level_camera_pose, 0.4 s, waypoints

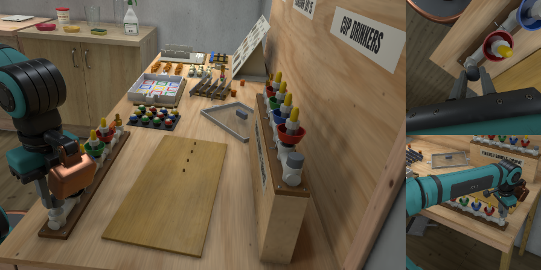R -261 413 467, 1 100 0, 61 -1 79, 26. Camera 496, 3 48 87, 100 -6 0
R435603367501600500561499579026

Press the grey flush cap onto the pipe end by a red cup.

R433604366500600500563500578001
